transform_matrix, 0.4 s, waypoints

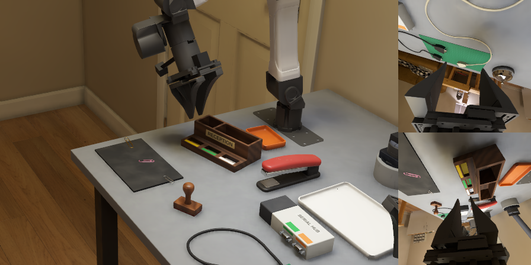R 326 -304 96, -12 52 -85, -98 -18 3, 24. L 331 323 115, 47 -21 -86, 10 98 -18, 75. Camera 1022 785 730, -48 -74 -47, -85 53 4
right matrix: 0.141 -0.982 -0.124 0.326 -0.835 -0.185 0.518 -0.304 -0.531 0.030 -0.847 0.096; gripper: 0.024
left matrix: -0.877 0.102 0.469 0.331 0.001 0.977 -0.211 0.323 -0.480 -0.185 -0.857 0.115; gripper: 0.075

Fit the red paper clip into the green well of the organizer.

done
